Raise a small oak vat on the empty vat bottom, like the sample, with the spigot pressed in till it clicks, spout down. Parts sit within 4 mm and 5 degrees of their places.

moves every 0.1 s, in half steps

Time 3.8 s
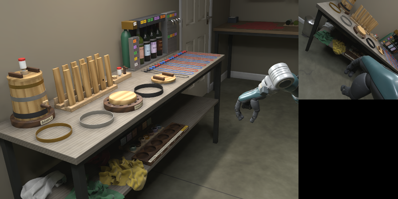C522 R587637529500600507421496562029t515524624i523569626m506569625r490540566l478539559e666631550

R461522518514456496500e484490564
R459524523517454495500e479484572
R456526528517450495500e477480578
R453526535519446493500e477472587
R452524546519446493500e475464593
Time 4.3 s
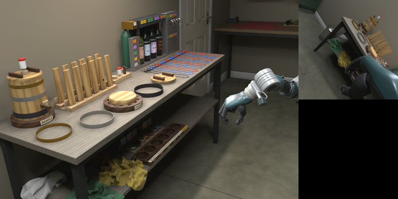C522 R574644538499597524402494518029t515524624i523569626m506569625r490540566l478539559e660626570

R451520558517448493500e476454597
R452514568517448493500e478444599
R450504577517450493500e480434598
R451494589514454496500e482424598
R453484605512462497500e488416596
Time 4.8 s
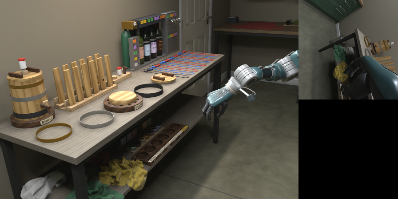C522 R560646559490592537404501472029t515524624i523569626m506569625r490540566l478539559e654610596

R462480632509476494500e493408593
R475484666507498486500e500400587
R496482704503524481500e506394579
R517472729499546480500e514392571
R533450737493558483500e520392561
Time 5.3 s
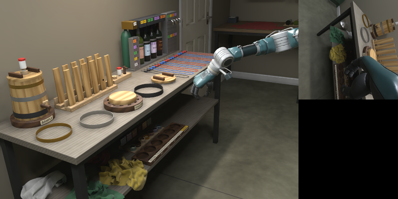C522 R558641612511591539402517488029t515524624i523569626m506569625r490540566l478539559e654583619

R546424730491562490500e526394551
R554400715491564498500e532396541
R560384695491562506500e533402533
R562374672489558513500e533408524
R562368651490554517500e531416517
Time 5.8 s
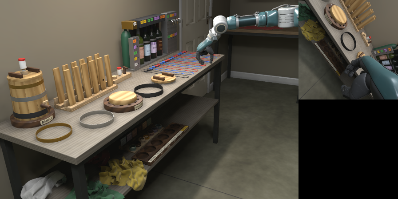C522 R573612666525595518410515542029t515525624i523569626m506569625r490540566l478539559e663555630

R563368630491550521500e532426510
R562374610492544523500e529436507
R559384590492538523500e527442501
R554396571493532522500e527450499
R547412554495524520500e519464501
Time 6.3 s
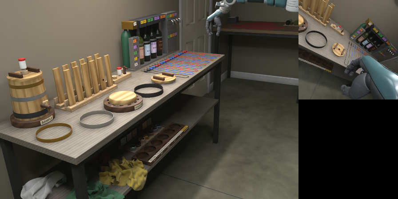C522 R588581693508600503430504571029t515525624i523569626m506569625r490540566l478539559e672537632

R539430539496518516500e513476501
R527450526497514511500e508484498
R516468512498508509500e504490499
R507488502
hold
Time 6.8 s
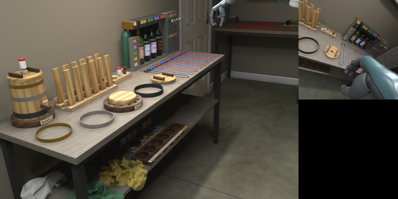C522 R593572699500600500436500577029t515525624i523569626m506569625r490540566l478539559e676532632

hold
R498498494
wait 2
B503501501
B508503503
B514506506
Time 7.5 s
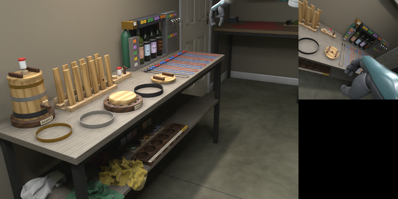C522 R590571699500600500435500576029t515525624i523569626m506569625r490540566l478539559e674532633

B518508508
B522509510
B526511512
B530513513
B534514514
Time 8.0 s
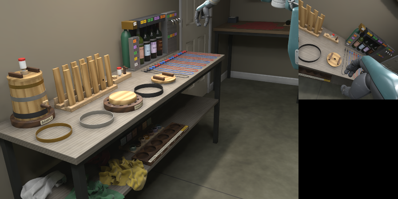C522 R569572702500600500432500573029t515525624i523569626m506569625r490540566l478539559e657533639

B537515516
B540517518
B542519519
B545520519
B546520520
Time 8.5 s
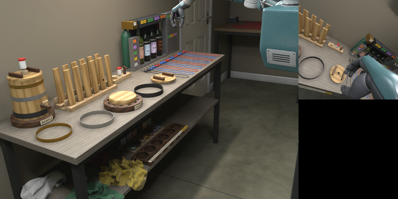C522 R533572706500600500427500568029t515525624i523569626m506569625r490540566l478539559e627533648

B548520521
B549521522
B550521521
B549522521
B549521521
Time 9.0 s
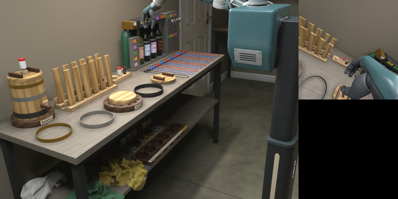C522 R491572707500600500422500562029t515525624i523569626m506569625r490540566l478539559e590532657

B548521522
B547520521
B545520520
B544519519
B541518518
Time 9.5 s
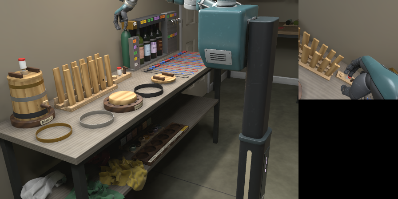C522 R452572705500600500417500556029t515525624i523569626m506569625r490540566l478539559e554532663

B538516516
B535515515
B532513514
B528512512
B523510510
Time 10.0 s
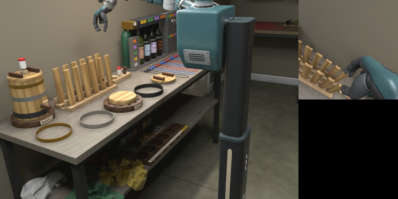C522 R425572701500600500414500552029t515525624i523569626m506569625r490540566l478539559e528532665

B519508508
B515506507
B510504505
B505502502
hold
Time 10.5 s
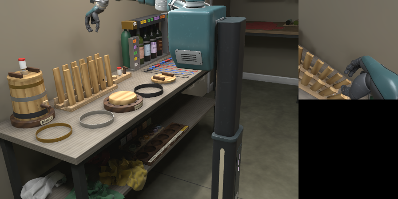C522 R416572700500600500413500550029t515525624i523569626m506569625r490540566l478539559e518532666

hold
hold
hold
hold
R502524501
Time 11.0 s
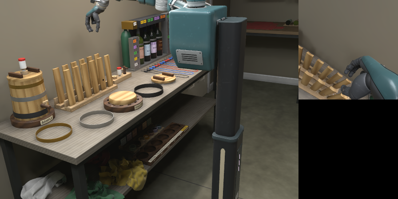C522 R417572700500600500413500550029t515525624i523569626m506569625r490540566l478539559e518532665

R506550507
R507580513500502500500
R506598515
R505606517502502499500e494548502
R505602517
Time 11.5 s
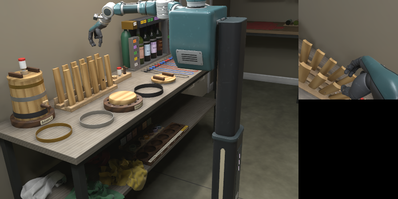C522 R418597705500600500414500551029t515525624i523569626m506569625r490540566l478539559e518543667

R505582511
R506560507
R504528501
R503508497
hold
hold
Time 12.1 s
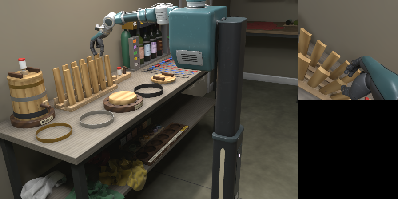C522 R418608707500600500414500551029t515525624i523569626m506569625r490540566l478539559e518550667

hold
hold
R502496493
R504494491
hold
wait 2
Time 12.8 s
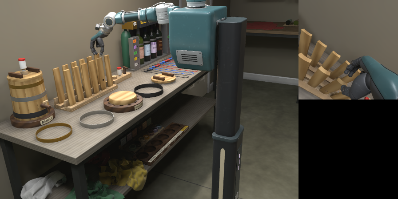C522 R418607706500600500414500551029t515525624i523569626m506569625r490540566l478539559e518549668

R501514496500502500500
R503530495t500502500i500496500m500497500
R503540497t500505500i500494500m500495500
R503542497i500494500m500495500
R503538495t500504500i500494500m500495500
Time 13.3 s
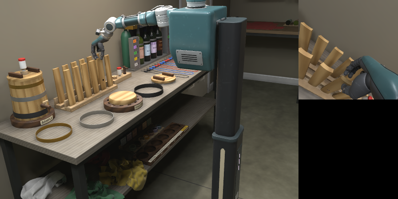C522 R419615706500600500414500552021t515528624i523564626m506564625r490540566l478539559e518553667

R503530495t500504500i500494500m500495500
R501516496t500504500i500494500m500495500
Rt500504500i500493500m500495500
Rt500504500i500493500m500495500
R503498495t500499500i500498499m500495500
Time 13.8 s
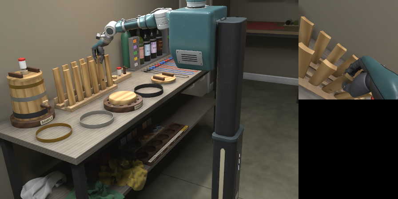C522 R418620706500600500415500552009t515532625i524556627m506557626r490540566l478539559e517556667

Rm500494500
Rt500505499i499495499m500499499
Rt501512497i499493499m500498498r500500498l501501499
Rt501518495i498490497m500496497r500500497l501501497
R503496495i498490496m500494496r500500497
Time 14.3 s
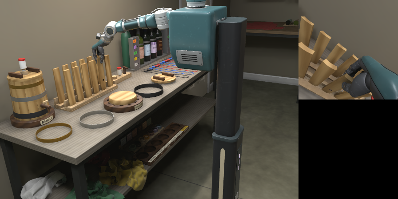C522 R419620706500600500414500552007t515532625i524554627m506555625r490540565l479539558e517556667

R503480495t501517495r500500497l501500497e496488499
R503460495m499494497r500500497
R504434493r500500497l500500498
R510424485
R533440458t503516495r500501497l500500498
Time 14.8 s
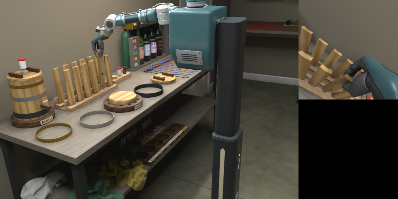C522 R419608705500600500415500552007t514533625i524553626m506555625r490540560l479540554e520549669

R556468429e577468532
R571488415r500501497l500501498e584474530
R572494411e574482522
R571500409e566488516
R569500409r500501499l500501499
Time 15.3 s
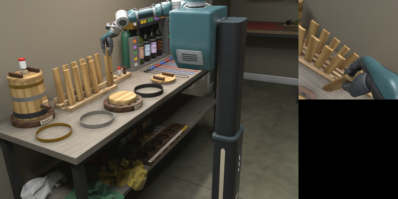C522 R437604685500600501415499552007t514533625i524553626m506555625r490541557l478541552e541542676

R570500411
R570500413
R570500411r499501499e551498505
R572500411e542498501
R572502411e537502501
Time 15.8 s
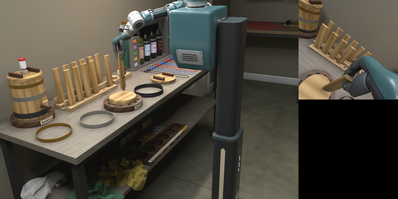C522 R457604662499600501415499552007t514533625i524553626m506555625r490543556l478541551e556542678

R570502413e535506501
R562508422e525506500
R551516435
R529530459499498498500
R508538483t504517495
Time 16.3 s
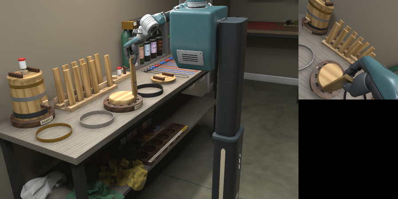C522 R472607645499600500414499552007t514533625i524553626m506555625r489543556l478542551e561544678

R499526496
R499508498499500498500
hold
hold
hold
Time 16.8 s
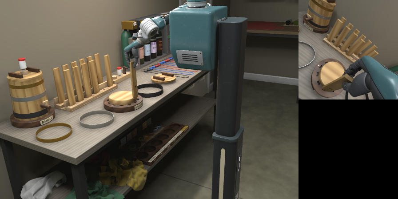C522 R472611645501600500414500552007t515533625i524554626m506555625r489543556l478542551e560545678

hold
hold
hold
hold
R499500496
hold
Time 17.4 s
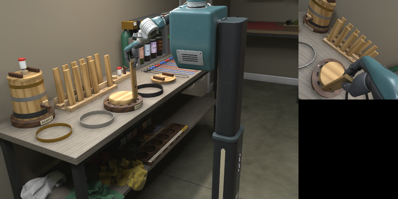C522 R472611644501600500414500551007t515533625i524554626m506555625r489543556l478542551e560545678

hold
hold
R499500496500510500500
R497504497500520500500
R495510497
R497514497
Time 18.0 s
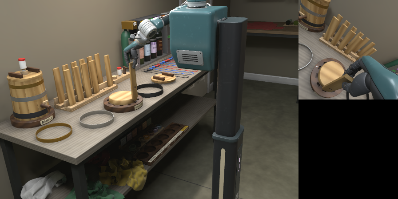C522 R471612644500600500419500559007t515533625i524554626m506555625r489543556l478542551e557546678

R501516498502502499500
R501516498
R499520498500500500500
R499522498
R501514498
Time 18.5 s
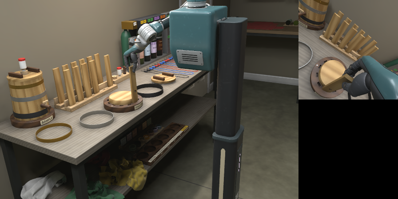C522 R471617645501600500419501559007t515533625i524554626m506555625r489543556l478542551e555548678

hold
hold
Rt502509498i499495499m500497499
R501500496t501500500i500499500m500499500
Rt500499500i500501500m500501500
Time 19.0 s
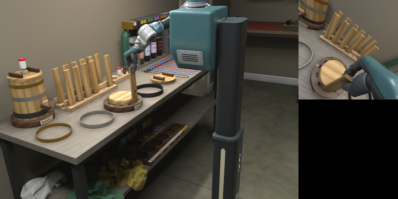C522 R470617645500600500419500559008t515531625i525554627m506556626r489543556l478542551e555548678

R501498498t500499500i500502500m500502500
R501484498t500499500i500503500m500503500e506486500
R501466498t500498500i500503500m500503500
R497444503t500493500i500513500m500508500r500500503l500499501
R488434518t500492500i499515500m500511500r500499504l501498505
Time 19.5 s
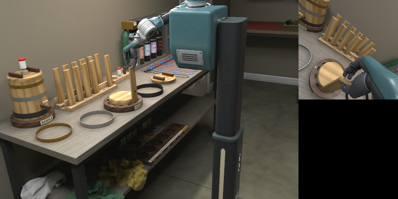C522 R470609646501600500419500559021t515527625i525563627m506563625r489542558l478541552e556545678

R471454549500498500500t500495499i499510499r501497505l500499504
R458484577t500499499r500498505l501499503
R451500589500496500500r500500504l500500502e500496500
R451502589r500501503e492498500
R451500587501498502500r500500502l500500502e485500500
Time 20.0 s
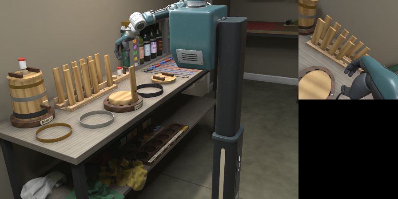C522 R457606668501600500418501557031t515524624i524570626m506570626r490541564l478540557e557543678

R453502587501498502500r500500502e479502499
R453500587501496502500l501500502e473504499
R453500587502496501500r500500501e462504498
R453500587e455502495
R453502587501498502500
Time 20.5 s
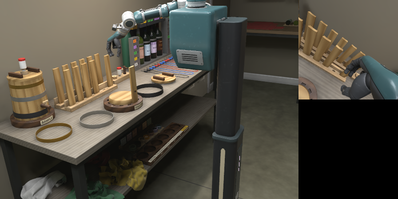C522 R444607692501600500416501555031t515524624i524570626m506570626r490541566l479540559e547543677

R453500587501496502500l500499501
R453502587
R453502587502498501500
R454502584502498501500
R463500565502498501500
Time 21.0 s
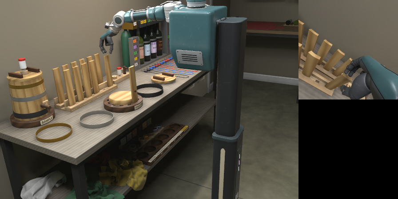C522 R430607716500600499415501552031t515524624i524570626m506570626r490541566l478539560e529548673

R474500544
R489500520
hold
hold
hold
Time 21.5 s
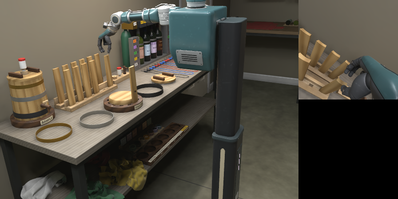C522 R427608721500600500415500552031t515524624i524570626m506570626r490541566l478539560e521551669

hold
hold
R502498493
hold
R502498493
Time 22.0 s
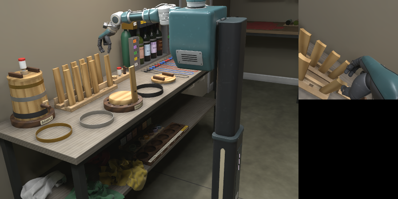C522 R427608721500600500415500552031t515524624i524570626m506570626r490541566l478539560e521551669

R502498493
hold
hold
R503512495
R503528495500498500500t500502501i500496500m500497500
R503538495t500504501i500494500m500495500
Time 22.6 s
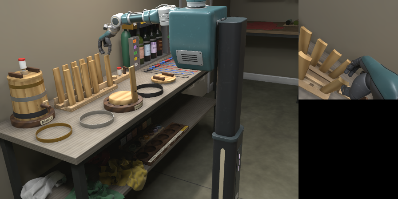C522 R427611721500600500414500552030t515524624i524569626m506569626r490541566l478539560e521553669

R503540495t500505500i500494500m500495500e486520493
R503538495t500507500i500494500m500494500e487514491
R503528495t500506500i500494500m500494500e488520493
R503516495t500505500i500494500m500494500e490514492
Rt500506500i500493500m500494500e492506494
